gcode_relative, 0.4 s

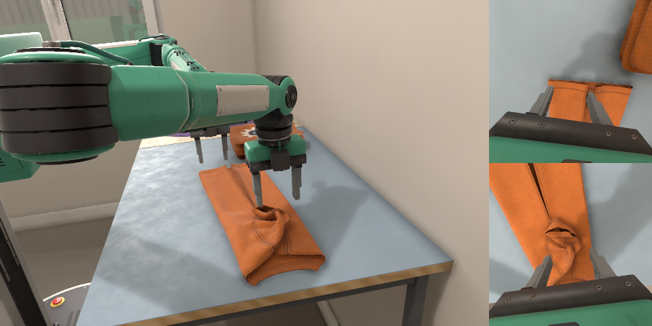R 634 -307 81, 0 0 -100, 100 -3 0, 68. L 544 33 53, -1 0 -100, 100 -7 -1, 61. Base. Camera 461 -898 428, 17 90 -40, 97 -22 -9

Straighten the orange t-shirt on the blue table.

T1 G91 G1 X-5.7 Y6.3 Z0.0 A0.1 B-0.4 C9.2 S62.7
